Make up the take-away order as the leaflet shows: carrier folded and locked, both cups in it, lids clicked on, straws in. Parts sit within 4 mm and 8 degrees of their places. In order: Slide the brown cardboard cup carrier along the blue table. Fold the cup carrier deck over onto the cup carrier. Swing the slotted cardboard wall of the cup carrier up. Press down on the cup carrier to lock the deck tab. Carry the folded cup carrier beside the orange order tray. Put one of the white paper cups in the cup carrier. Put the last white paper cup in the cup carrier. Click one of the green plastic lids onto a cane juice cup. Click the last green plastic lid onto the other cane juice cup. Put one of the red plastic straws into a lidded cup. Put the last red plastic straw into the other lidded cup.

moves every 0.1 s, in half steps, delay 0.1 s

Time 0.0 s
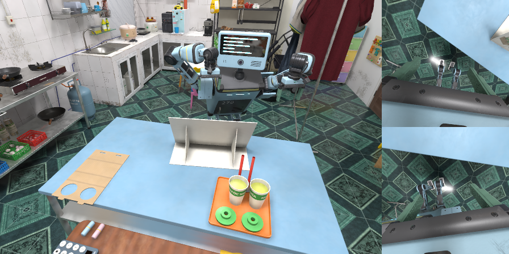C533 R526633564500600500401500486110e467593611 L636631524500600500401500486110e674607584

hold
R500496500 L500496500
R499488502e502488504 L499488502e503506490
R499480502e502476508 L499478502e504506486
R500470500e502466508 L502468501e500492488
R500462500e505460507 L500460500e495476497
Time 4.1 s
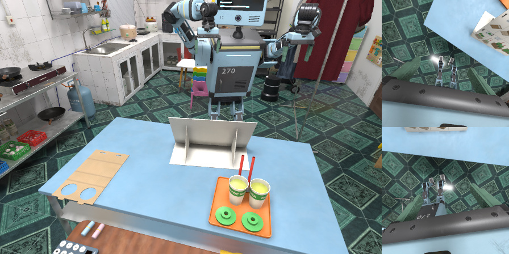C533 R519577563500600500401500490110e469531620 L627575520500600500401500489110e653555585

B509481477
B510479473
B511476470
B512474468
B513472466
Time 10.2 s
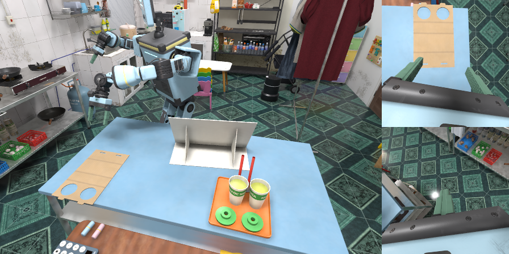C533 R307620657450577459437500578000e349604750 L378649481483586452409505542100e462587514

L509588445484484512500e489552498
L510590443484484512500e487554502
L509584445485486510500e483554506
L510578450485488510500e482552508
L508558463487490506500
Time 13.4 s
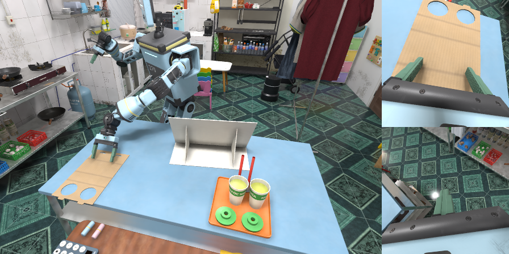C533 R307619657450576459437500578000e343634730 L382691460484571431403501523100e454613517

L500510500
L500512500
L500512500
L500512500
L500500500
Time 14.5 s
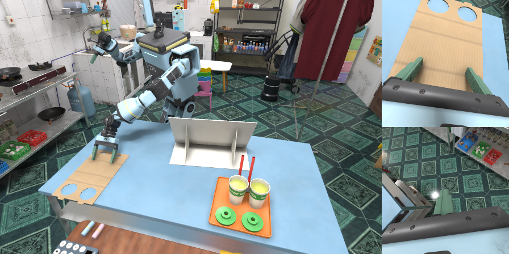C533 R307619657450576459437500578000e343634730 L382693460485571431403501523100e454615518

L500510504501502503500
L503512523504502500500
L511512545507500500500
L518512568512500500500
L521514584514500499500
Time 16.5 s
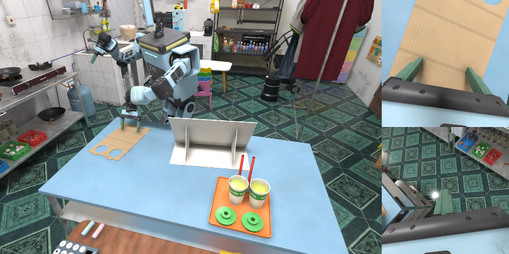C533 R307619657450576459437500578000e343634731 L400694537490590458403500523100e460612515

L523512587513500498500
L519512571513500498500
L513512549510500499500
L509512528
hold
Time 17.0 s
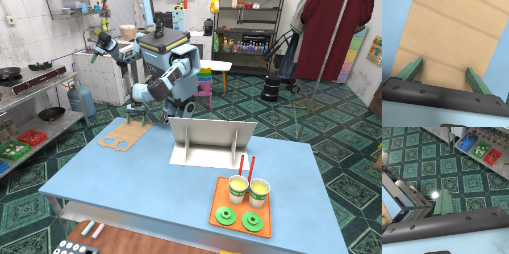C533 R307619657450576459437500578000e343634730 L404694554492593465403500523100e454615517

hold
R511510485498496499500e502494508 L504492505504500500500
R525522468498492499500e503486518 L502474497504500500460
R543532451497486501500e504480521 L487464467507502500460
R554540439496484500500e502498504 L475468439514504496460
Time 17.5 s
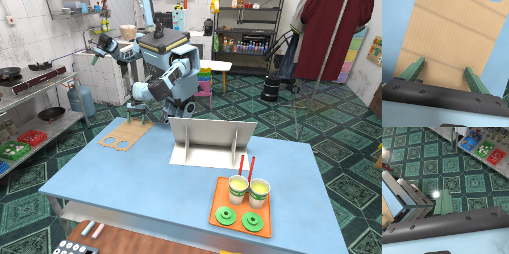C533 R310622652452576457434501575000e343633732 L404690553492594467403500524086e455614517

R561548431495482497500 L467480421516506496473
R561550427495480497500 L464490414517508494500
R561550427495480497500 L463492412517508494500
R563548428494480499500 L463492412516508496500e515484495
R561550427495480497500 L465492413516508496500
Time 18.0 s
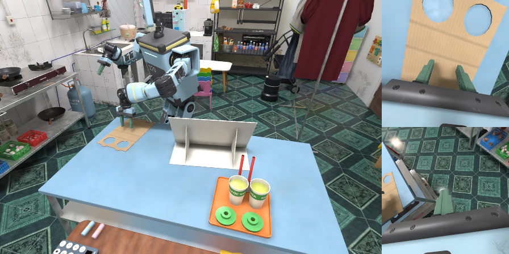C533 R327635633462575445422505562000e343639727 L395686531495598483405501530052e465607512

R561550427495480497500 L465490413516508496500
R562550429497480498500 L467492418516508496500
R565548431496480500500 L470494427514506496500
R565548431494480499500 L477496447509504496500
R565550431495480497500 L486498464505504499500
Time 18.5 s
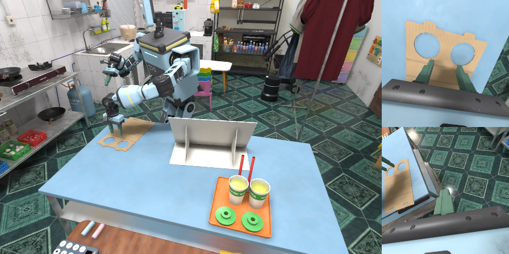C533 R345649613474572436412509546000e346652712 L387683509499600498407500536052e462607513

R563548430495480497500 L491498483
R563548430494480499500 L499500495500500500500
R565548431494480499500
R565550431495480497500
R563550430497480498500
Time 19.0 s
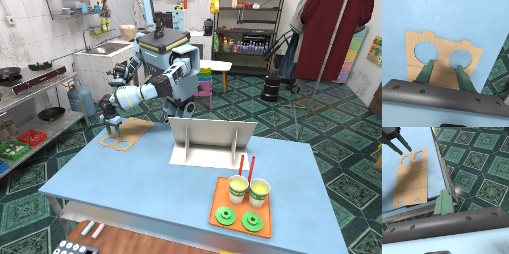C533 R362662594488569429405513528000e354663699 L386683506499600500407499537052e460608514

R562548432496480500500
R562548432494480499500
R562548432495482497500
R559546437495482497500
R554542443495484497500
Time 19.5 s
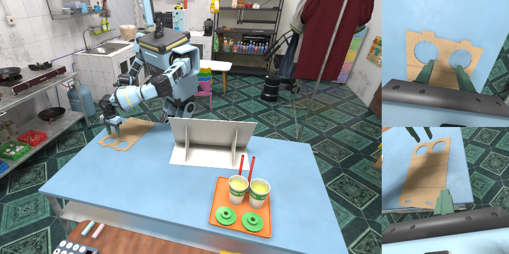C533 R380675575503566425402515509000e363669686 L386683506499600500407499537052e460608514

R540532456497488498500
R525520473498492499500
R511508488500496500500
R504502498500498500500
hold
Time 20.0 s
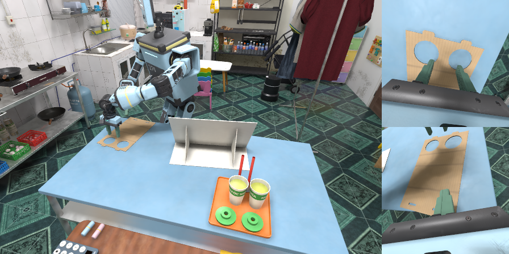C533 R388681566510564424401516501000e367671679 L386683506499600500407499537052e460608514

hold
hold
R504516486 L502520497
R507528472 L505538491501500498500
R509530468 L504546493e491516504
R508524475 L502542497e491514504
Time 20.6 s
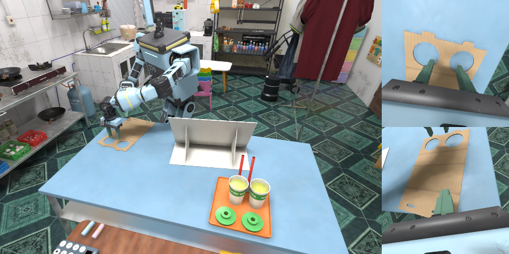C533 R389685563510564424401516500000e369672677 L386687505500600500407500537052e459610515

R504514486 L501532498
L501520498
L500516500
L502516501
hold
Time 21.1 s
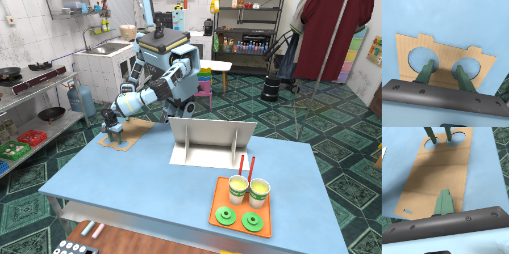C533 R390688559510564424401516501000e370672674 L387695504500600500407500537052e457613516

R500502500 L500506500
R500502500
L500506500500502500460
L500506500500502500460
L499506502502500501460
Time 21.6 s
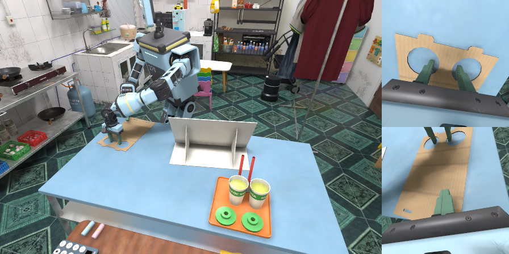C533 R390688560510564424401516501000e370672675 L387696504501600500407501537043e457614516

L499506502502500501490
L499506502502500501490
L499506502502500501490
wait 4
L507504508502496501500
L519500516502492501500
L531500523500488500500
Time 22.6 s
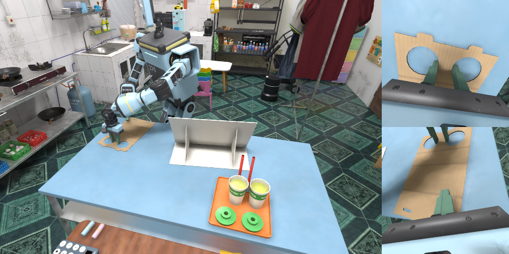C533 R390688560510564424401516501000e370672675 L387696504500600500407500536032e458614516

L536500526500484500500
L529500522503486499500
L520500514503492499500
L510500506500496500500
L503500502500498500500
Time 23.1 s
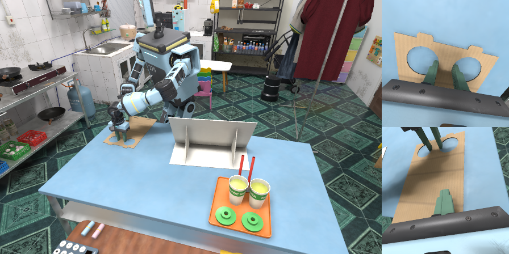C533 R390688560510564424401516501000e370672675 L395696510500600500403500526032e466613513

hold
hold
R500508504 L500500500
R498514508500502500500 L501500498500502500500
R499518506
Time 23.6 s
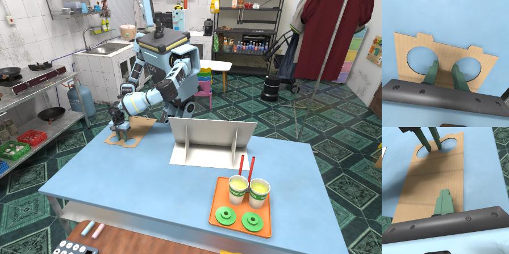C533 R390688560510564424401516501000e370673675 L395696510500600500403500525032e466613513

R499520502
R500522500
R500522500 L500498500497500501500
L502494501486500504500
L501490503476500505500e507480495
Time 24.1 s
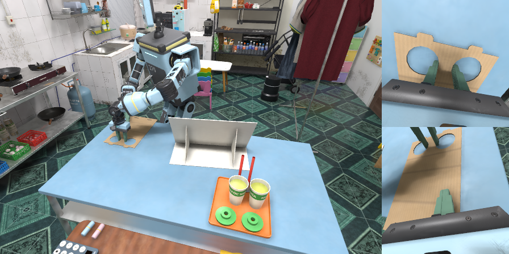C533 R389692560509563423401516501000e371673677 L395695510500600499403500526032e466612513

L501486503473500507500e505478496
L501484503470500508500
L502482504467500509500
L501482505467500509500
L501482505467500509500
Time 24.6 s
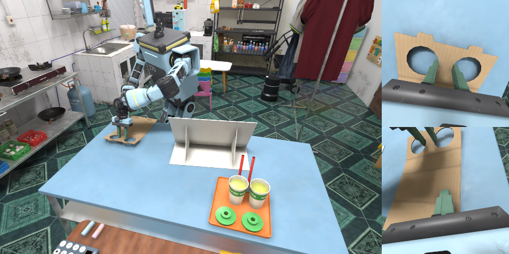C533 R389692560509563423401516501000e372673677 L395691510493596471403500525032e468608512

L502482508467502509500
L502480508467502509500
L503478511468502507500
L504478514468502507500e478498506
L504478514467502509500e474498508
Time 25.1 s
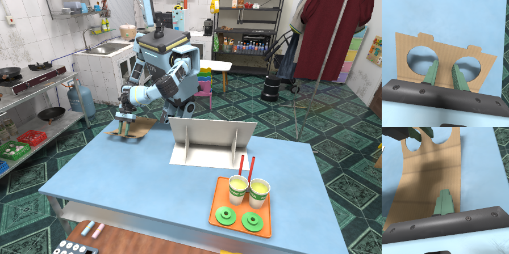C533 R389692560509563423401516501000e372673677 L396685512485581443403500525032e466608512

R499520502 L503478515467502509500
L503478518468502507500
L503480518471502506500
L503484515475502507514
L500490512485502503500
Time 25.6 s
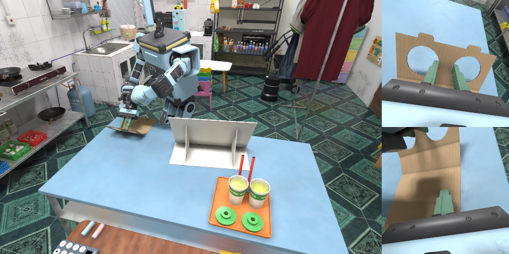C533 R389692560509563423401516501000e372673678 L397679516479559422403500525032e459609515

L500496504
hold
L499500495503500499540
L493498484512500495540
L486492473523502492540
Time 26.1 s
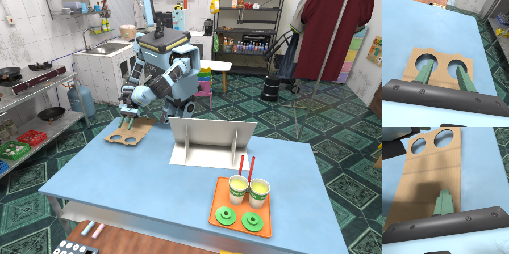C533 R389692560509563423401516501000e372673678 L397677517478554419403500526060e457610515

L480490467530504492530e530464485
L478492466534504490500
L475498467534502490500
L475500467534502490500
L474506469534504490500
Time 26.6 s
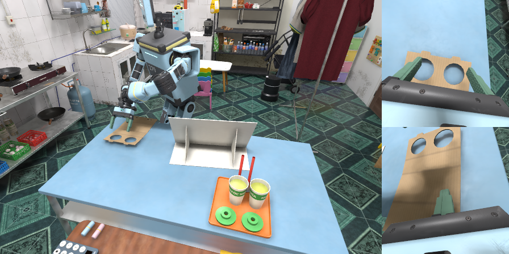C533 R389692560509563423401516501000e372674677 L392676509482575436404501528105e464603512

L474510469534504490500
L473514471533502487500
L472516472532502489500e474500508
L475516476528502491500
L479512481523502492500
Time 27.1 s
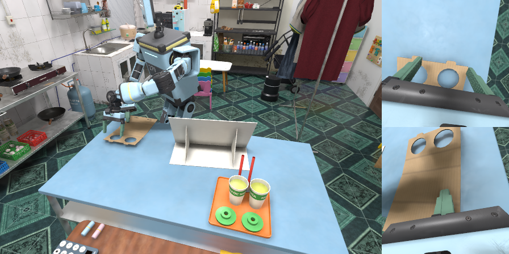C533 R389692560509563423401516501000e372673677 L385679501490593464405502531105e462602513

L489510491515502495500
hold
hold
L499502497
L499502497
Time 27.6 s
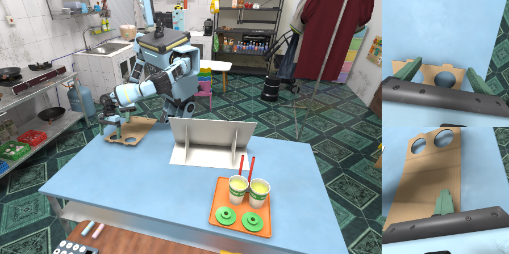C533 R389692560509563423401516501000e372673678 L383680498493597475405502532105e459603514

L499510497
L500526493
L500542488
L500548488
L501546491
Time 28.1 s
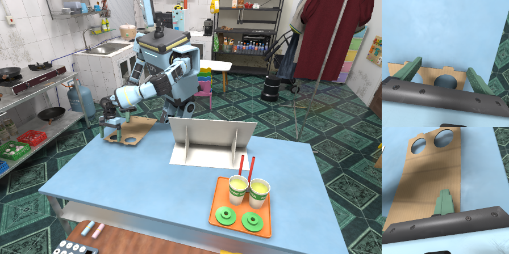C533 R389692560509563423401516501000e372673678 L383685497494597475405502532105e458606515

L500536493
L500524500500498500500
L499514509
L500500512
L502484508e505484496
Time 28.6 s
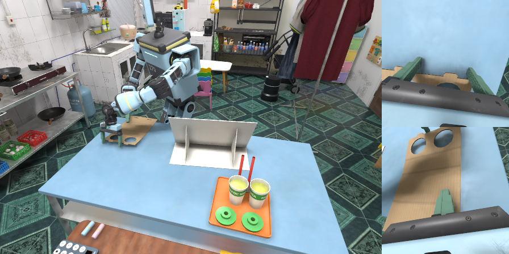C533 R389692560509563423401516501000e372673678 L383694496494597475405502531105e457611516

L503474511497502501500e508476493
L504466514493502500500
L505460519490502501500
L506456522492504502500
L506456529491506504500
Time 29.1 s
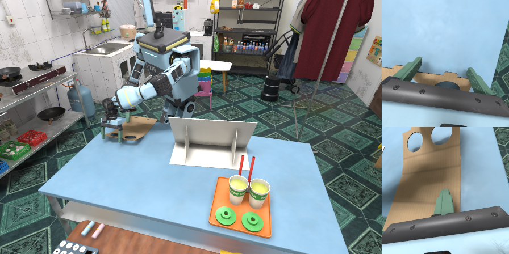C533 R389692560509563423401516501000e372673678 L383685499492595469405502530105e459606514

L507454536487508506500
L511456545485512510500
L512466555485514514500e526478492
L514478564488514514500
L516488567493512512500
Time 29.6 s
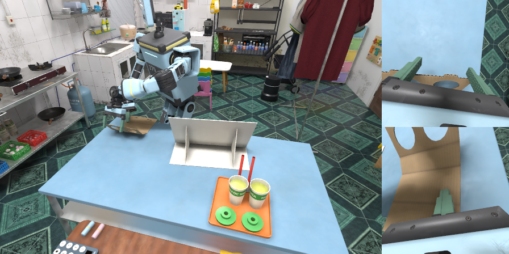C533 R389692561509563423401516501000e372673678 L385672507480588457406496534105e466599512

L517496566497508512500
L519502562502506513500
L521508559504502509500
L525510552508500507500e510506499
L527512546511498504500
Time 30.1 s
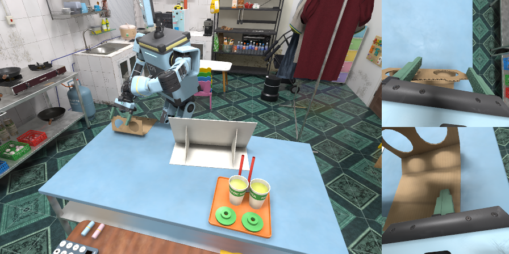C533 R389692561509563423401516501000e372674678 L389670524467583456409484539105e470601511

L526512543514498504500
L522516543522500501500
L516516540532502497500
L508516537536502498500
L504518537538502499500
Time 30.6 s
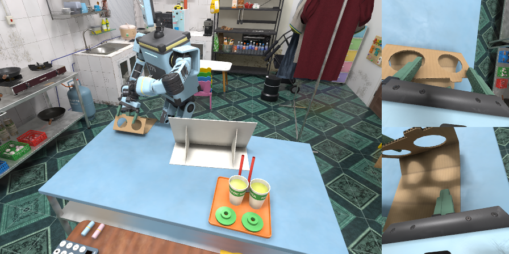C533 R389692561509563423401516501000e372673678 L395674536465589471409475534105e475603510

L502518536537502501500e523506497
L499520537537502503500e522508499
L497522540538502506500
L493524540537500508500
L490526538538496510500
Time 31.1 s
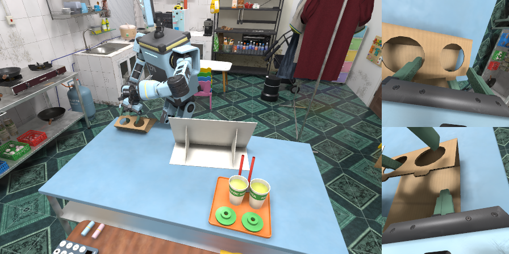C533 R389692561509563423401516501000e372673678 L397679546463593504411464526106e482606510

L488526537537494512500
L489522531531492514500
L490518524527492513500
L491516516520494509500
L492518507
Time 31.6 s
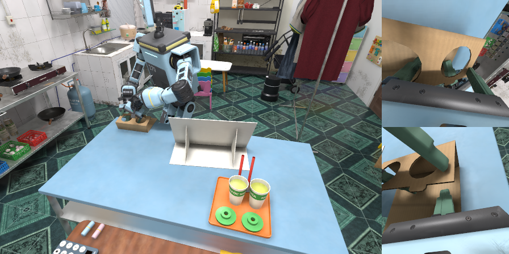C533 R389692561509563423401516501000e372673678 L395685555453583529415449509105e487613510

L492516502
hold
hold
L495512504488500500500
L496512507477500503500
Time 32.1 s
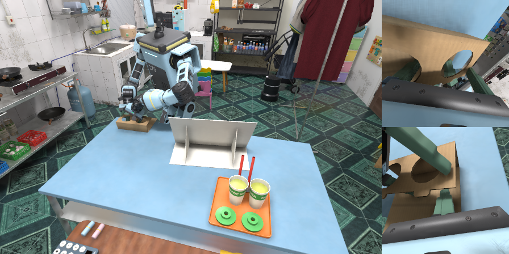C533 R389692561509563423401516501000e372673678 L395687556451581532415447506105e488615511

L496512507475500504500
R501516505505498499500 L496512507477500503500e480510502
R499494525505494499500 L495510504486500501500
R502474548504488500500
R521472559501488505500
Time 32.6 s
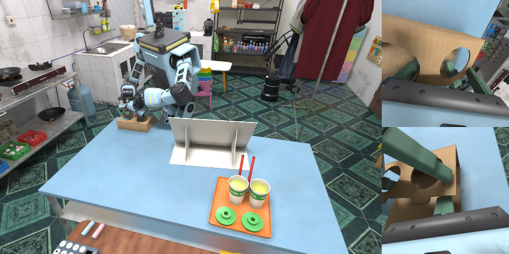C533 R389691563511564424401516500000e370673679 L395687558449584516417447516105e485616511

R543492562501488510500
R554504562502488513500
R553506561501488514500
R553506561501488514500 L499510497
R552510558502488513500
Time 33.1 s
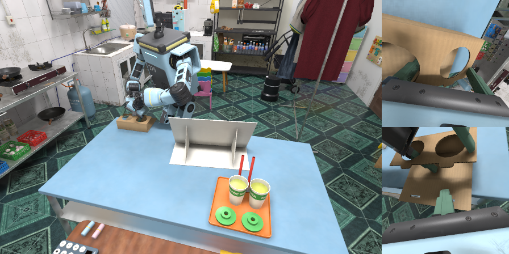C533 R400688580513566426401506488000e370674691 L394687558449584516417447516105e484616511

R541530537500492507500
R527552509
R517564471e518508485
R511560446
R505510459
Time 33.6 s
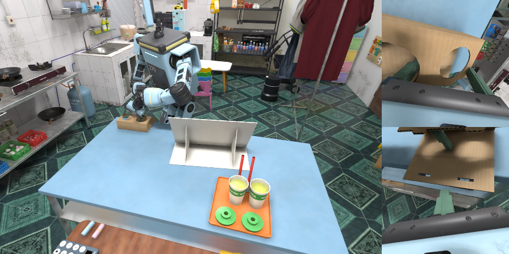C533 R410699585513567427402500483000e375676697 L394687558449585516417447516105e484616511

R502454485
R496428484
R491426472
R483440465
R479458465
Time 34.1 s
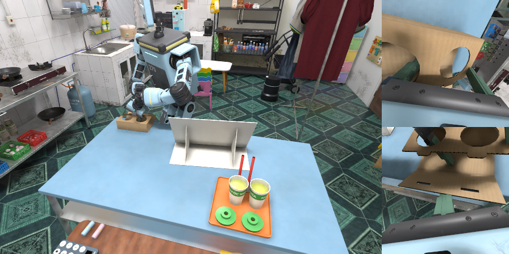C533 R410690578513567427402500483000e375676686 L394687558449584516417447516104e484616511

R481472468
R484480472
R489488482
hold
R495498497
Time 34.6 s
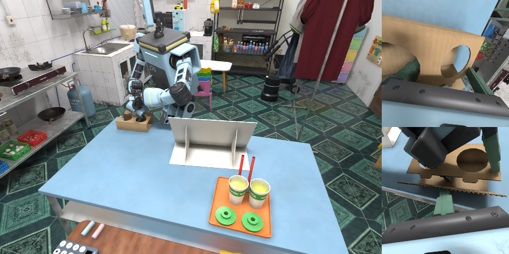C533 R407683571514567427402500482000e373674678 L394687558448584515417446516104e484616511

hold
R495498497
R493496492
R493494484
R494494483 L504512500500500496500
R493496484
